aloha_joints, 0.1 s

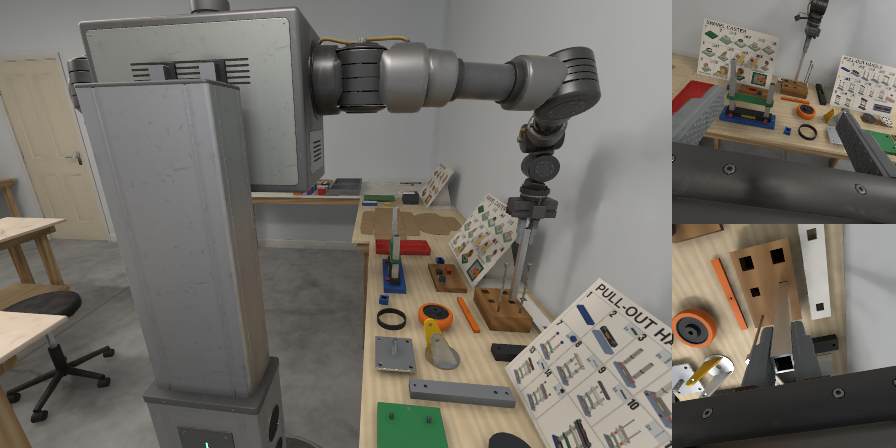R joints 92 83 -120 73 -62 8 -99, 342 -718 1020, 1 0 -100, 2 -100 0, 16. L joints 82 47 -119 111 12 25 -113, 469 72 1188, 0 -99 -15, -100 0 0, 110. Torso joints 936. Base. Camera -522 -292 1353, 94 13 -33, 13 -99 -2
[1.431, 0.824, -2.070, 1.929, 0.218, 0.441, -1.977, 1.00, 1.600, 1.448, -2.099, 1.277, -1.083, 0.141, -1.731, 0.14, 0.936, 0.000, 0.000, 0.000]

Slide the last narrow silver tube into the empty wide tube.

[1.431, 0.823, -2.069, 1.924, 0.218, 0.444, -1.975, 1.00, 1.709, 1.464, -2.026, 1.347, -1.258, 0.082, -1.764, 0.00, 0.936, 0.000, 0.000, 0.000]
